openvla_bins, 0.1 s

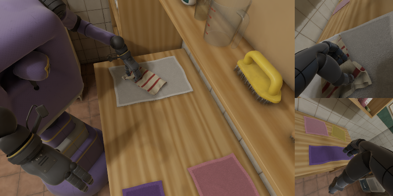R -187 183 471, 0 60 80, 86 40 -31, 83, tips 17 -11 104, 26 92 107, 7 92 107. L -83 -122 1093, 1 61 79, -80 -47 37, 41, tips 17 -12 106, 26 -69 106, 7 -69 106. Camera 821, 0 -61 -80

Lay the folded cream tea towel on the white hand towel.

128 128 128 128 128 128 255 128 128 128 128 128 128 128 128 128 129 129 127 128 128 128 0 129 117 122 128 136 125 128 133 127
